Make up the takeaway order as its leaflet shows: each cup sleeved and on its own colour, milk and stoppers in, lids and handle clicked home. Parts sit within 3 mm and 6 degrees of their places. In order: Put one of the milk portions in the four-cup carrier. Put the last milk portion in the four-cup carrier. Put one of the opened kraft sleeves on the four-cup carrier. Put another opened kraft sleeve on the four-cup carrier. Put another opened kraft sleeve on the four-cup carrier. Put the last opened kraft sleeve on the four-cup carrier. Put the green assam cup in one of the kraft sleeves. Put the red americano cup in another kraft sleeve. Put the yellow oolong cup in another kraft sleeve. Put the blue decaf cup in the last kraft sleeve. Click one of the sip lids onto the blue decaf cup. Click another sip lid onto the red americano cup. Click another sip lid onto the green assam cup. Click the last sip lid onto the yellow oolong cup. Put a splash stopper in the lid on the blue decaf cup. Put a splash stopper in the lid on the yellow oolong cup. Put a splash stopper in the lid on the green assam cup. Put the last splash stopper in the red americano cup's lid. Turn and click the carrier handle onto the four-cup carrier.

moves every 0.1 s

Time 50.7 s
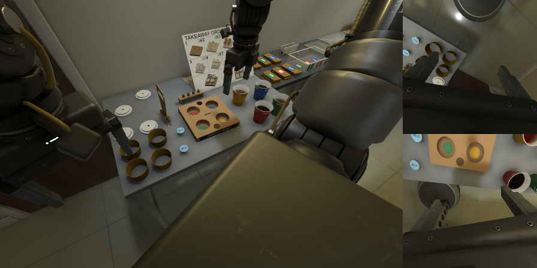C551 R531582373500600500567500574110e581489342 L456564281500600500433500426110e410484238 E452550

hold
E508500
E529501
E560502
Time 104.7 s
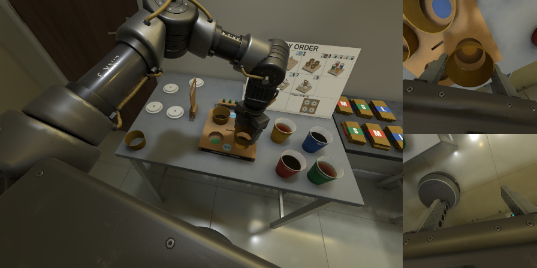C553 R645582248500600500592500461110e631488191 L541625343500600500549500413079e484531344 E523553

L499523501
L500514500
L500508499
L500504499
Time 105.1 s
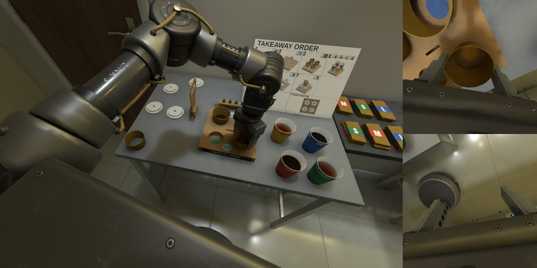C553 R645582248500600500592500461110e631488191 L541631343500600500549500413079e485536345 E523553

hold
hold
L499501500500500500521
hold
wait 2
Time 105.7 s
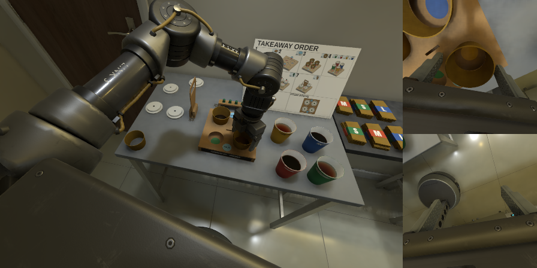C553 R645582248500600500592500461110e631488191 L541631343500600500549500413101e485536345 E523553

hold
hold
L500494500
L500483500
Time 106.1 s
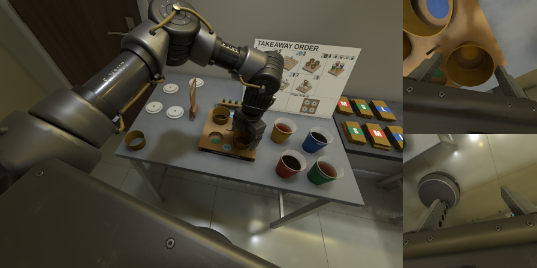C553 R645582248500600500592500461110e631488191 L541629343500600500549500413100e485536345 E523553

L492474501e491478500
L479471500
L466477501
L455488502
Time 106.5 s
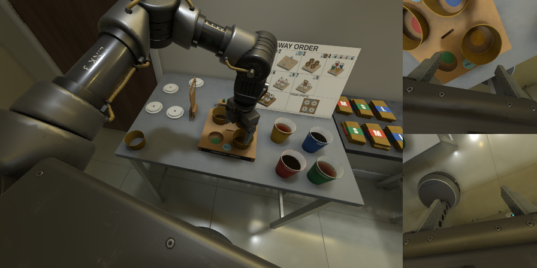C553 R645582248500600500592500461110e631488191 L531619343500600500549500413100e476527347 E523553

L449497502
L446500502
L447501502
L448501501
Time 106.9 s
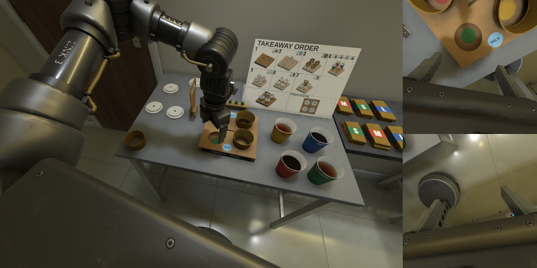C553 R645582248500600500592500461110e631488191 L508619344500600500549500413100e455526352 E523553

L448500501e451497503
L447500502e449496500
L447500502
L447501502
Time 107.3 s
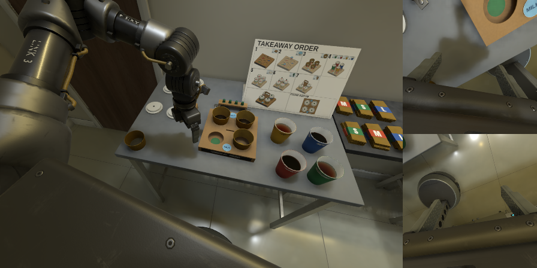C553 R645582248500600500592500461110e631488191 L486619345500600500549500413100e433525353 E523553

L448501502
L448503501
L448504501
L448504502e448505481
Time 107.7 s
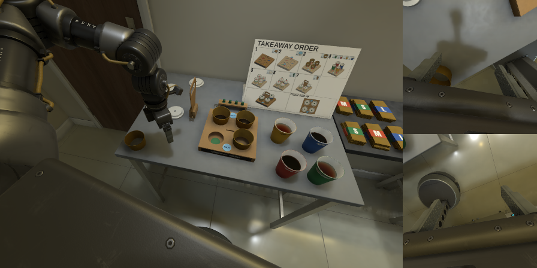C553 R645582248500600500592500461110e631488191 L463620346500600500549500413100e410528348 E523553

L448505502
L448506501
L451508501
L456510502
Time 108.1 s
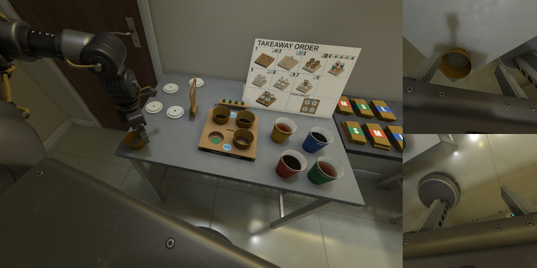C553 R645581248500600500592500461110e631488191 L442623347500600500549500413100e388532338 E523553

L465511502
L476511501
L486508500
hold
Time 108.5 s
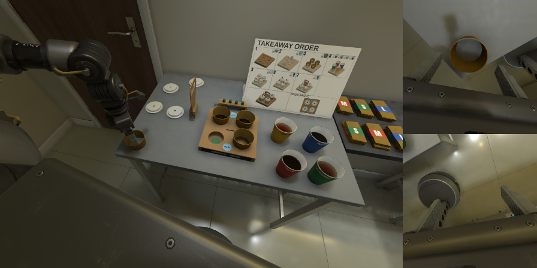C553 R645581248500600500592500461110e631488191 L433627347500600500549500413100e378538331 E523553

hold
hold
L500511501
L500522502e506505506
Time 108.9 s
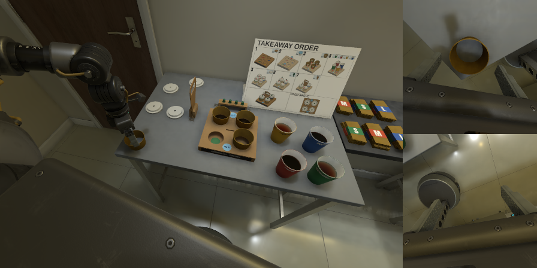C553 R645581248500600500592500461110e631488191 L433630347500600500549500413100e379539331 E523553

L500524501
L500519501
L500514500
L500508499
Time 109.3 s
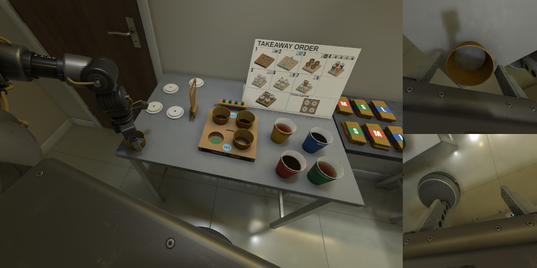C553 R645582248500600500592500461110e631488191 L433638347500600500549500413100e380542333 E523553

L500503500
L500501500
hold
hold
L500500500500500500477
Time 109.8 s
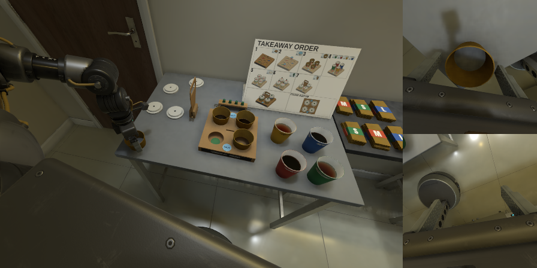C553 R645582248500600500592500461110e631488191 L433638347500600500549500413100e380542333 E523553

hold
hold
hold
hold
hold
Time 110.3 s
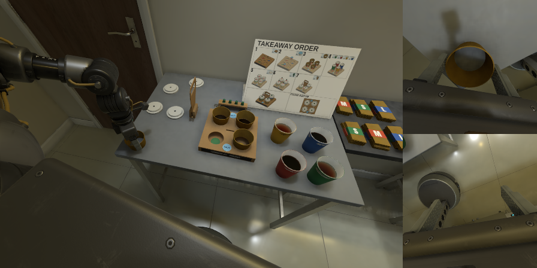C553 R645582248500600500592500461110e631488191 L433638347500600500549500413080e381542333 E523553

L501498500
L504489500
L510479500
L523473501
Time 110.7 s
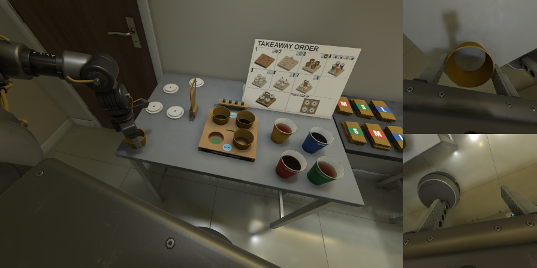C553 R645582248500600500592500461110e631488191 L435634347500600500549500413080e381540334 E523553

L536473501
L547476502
L552480502e550478526
L553483501e552479523
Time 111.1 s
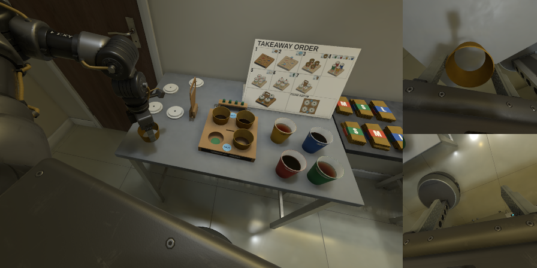C553 R645582248500600500592500461110e631488191 L453624348500600500549500413080e397532343 E523553

L554484501e553481519
L554486501
L554488502
L555490502
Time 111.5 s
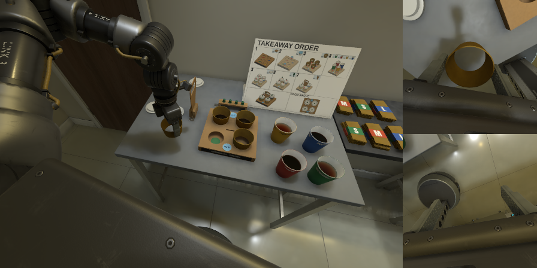C553 R645581248500600500592500461110e631488191 L476617349499600500549500413080e421524350 E523553

L555491502
L556492502e554492504
L556494502e554494501
L551498501e549499499
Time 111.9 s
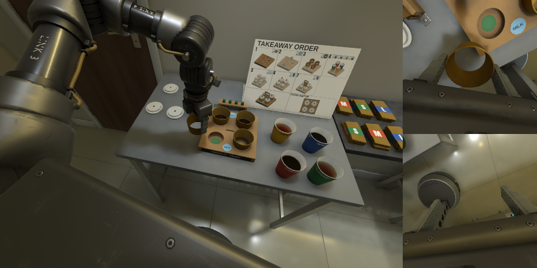C553 R645582248500600500592500461110e631488191 L500614349499600500549500413080e444522352 E523553

L544502501e543502497
L532504501
L521506501
L510504501
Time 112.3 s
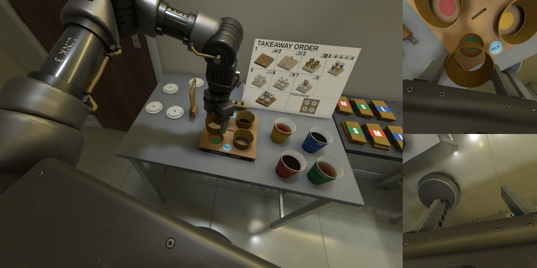C553 R645582248500600500592500461110e631488191 L515616349499600500549500413080e458523351 E523553

L503501501
L500500500
hold
L500503500
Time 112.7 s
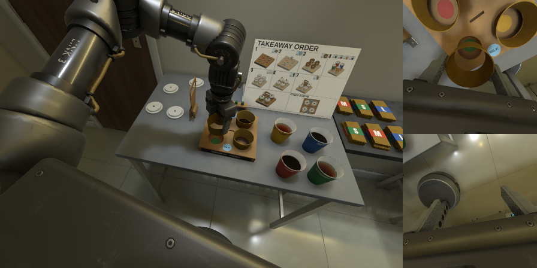C553 R645582248500600500592500461110e631488191 L516616350500600500549500413080e459524351 E523553

L499518500
L499532500
L499533500
L500523500
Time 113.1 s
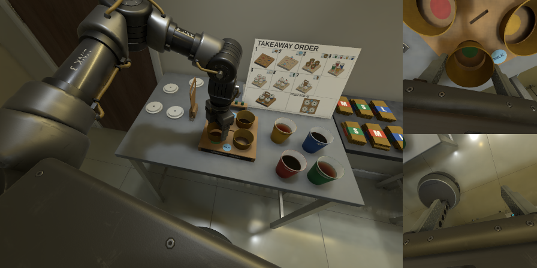C553 R645582248500600500592500461110e631488191 L516628350500600500549500413080e461531352 E523553

L500514500
L500508499
hold
hold
hold
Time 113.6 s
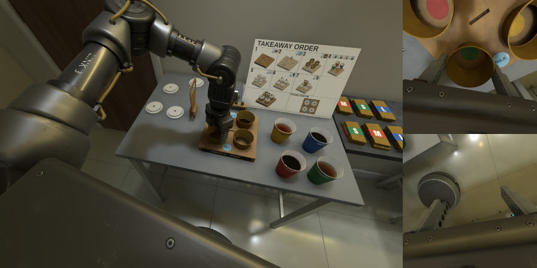C553 R645582248500600500592500461110e631488191 L516631350500600500549500413080e461534353 E523553

L499501501500499500518
hold
hold
hold
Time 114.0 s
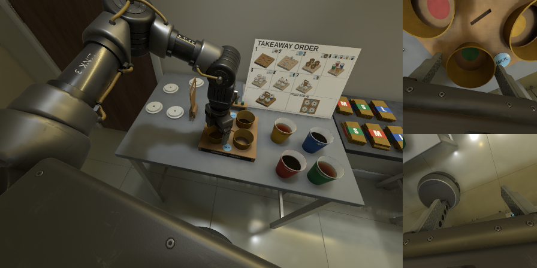C553 R645582248500600500592500461110e631488191 L516631350500600500550500413098e461534353 E523553

L500498499
L501489499
L503478500
L512469502
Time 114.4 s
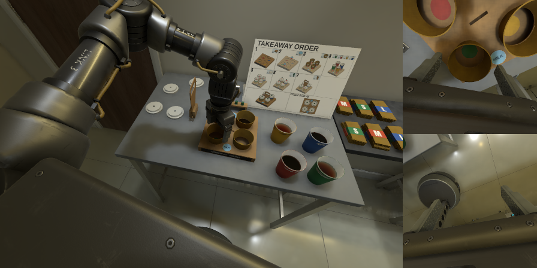C553 R645582248500600500592500461110e631488191 L517625350500600500550500413098e461531353 E523553

L522466502
L532472503
L536481503
L530489503
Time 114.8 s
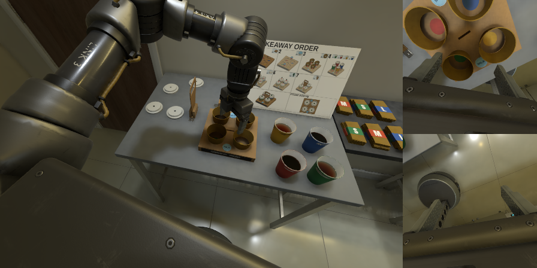C553 R645582248500600500592500461110e631488191 L530614351500600500550500413098e470525348 E523553

L521493503
L510497502
hold
hold
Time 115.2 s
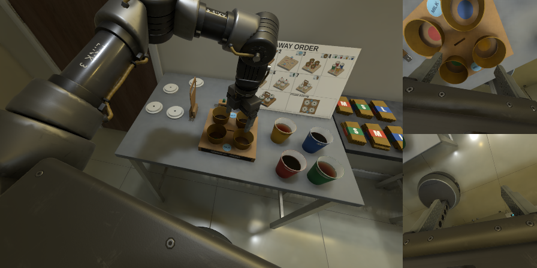C553 R645582248500600500592500461110e631488191 L534613352500600500550500413098e476524346 E523553

hold
hold
B500500493
B500500480
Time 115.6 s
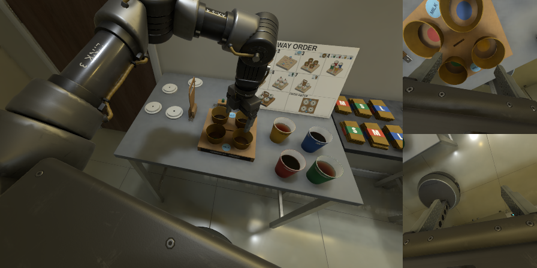C553 R645582248500600500592500461110e632488192 L534613351500600500550500413098e475524346 E523553

R500500499 L501499499 B500500464
R501500497 B500500451
L502499498 B500500441
B500500433
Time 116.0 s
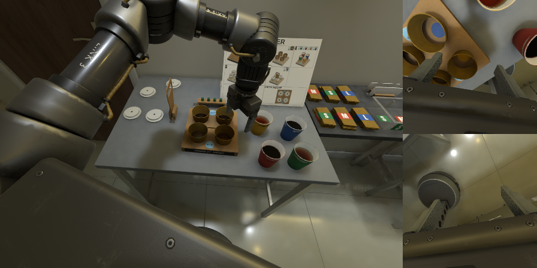C553 R645582248500600500592500461110e632488194 L534613351500600500550500413098e473524346 E523553

B500500428
R500500499 L500500500500501500500 B500500428
B500500428
B500500433
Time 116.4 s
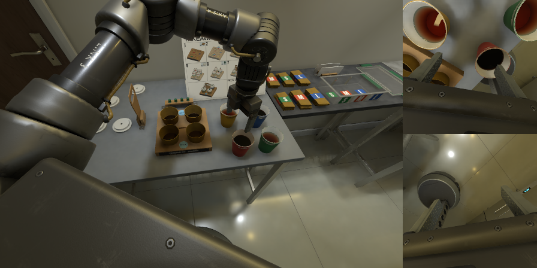C553 R645582248500600500592500461110e632489194 L534613351500600500549500413098e473524346 E523553

B500500442
R499499501 B500500453
B500500466
R498499502 L498500501 B500500479
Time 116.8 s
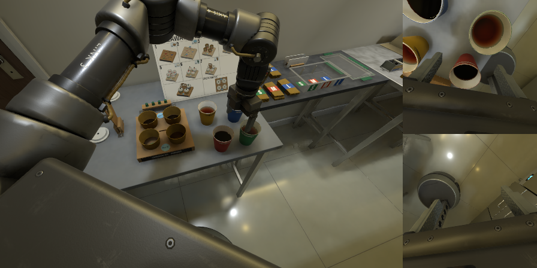C553 R645582248500600500592500461110e631489192 L534613351500600500549500413098e475524346 E523553

L498500501
R499500502 L498500501500499500500
hold
hold
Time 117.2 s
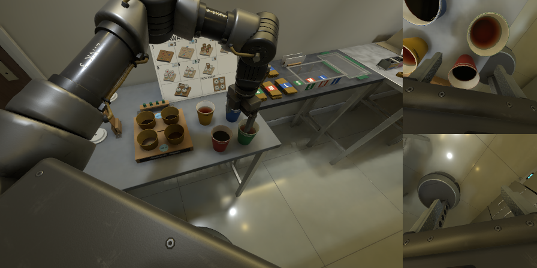C553 R645582248500600500592500461110e631488191 L534613351499600500550500413098e476524346 E523553

hold
hold
L508499501
L516498502
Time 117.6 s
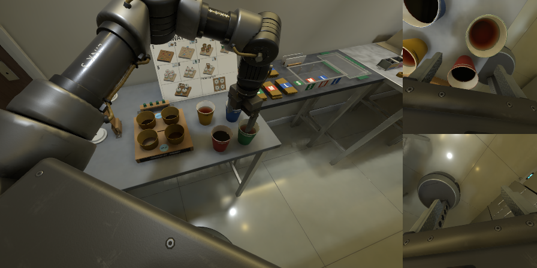C553 R645582248500600500592500461110e632488191 L536613352500600500550500413098e478524346 E523553

L524500502
L527503502
L521506501
L513507501
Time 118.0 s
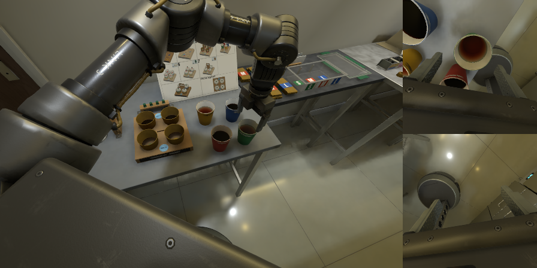C553 R645582248500600500592500461110e631488191 L545614352499600500550500413098e487526342 E523553

L505505501
hold
L500500500
hold
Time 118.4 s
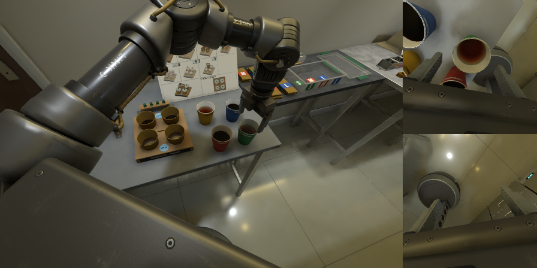C553 R645582248500600500592500461110e631488191 L547615353499600500550500413098e489527341 E523553

hold
hold
L500508499
L501515498
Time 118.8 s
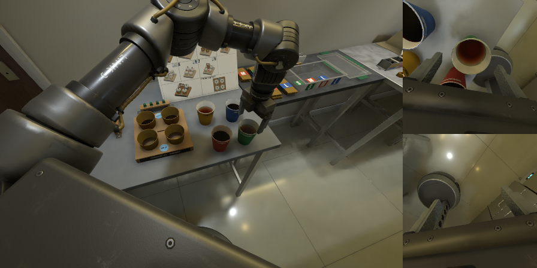C553 R645582248500600500592500461110e631488191 L547617352499600500550500413098e489528341 E523553

L502518498
L501518499
L500514500
L499509500
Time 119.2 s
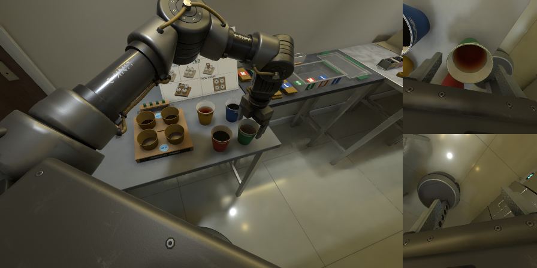C553 R645582248500600500592500461110e631488191 L547624352499600500550500413098e490533341 E523553

hold
L500501499
hold
L500500500
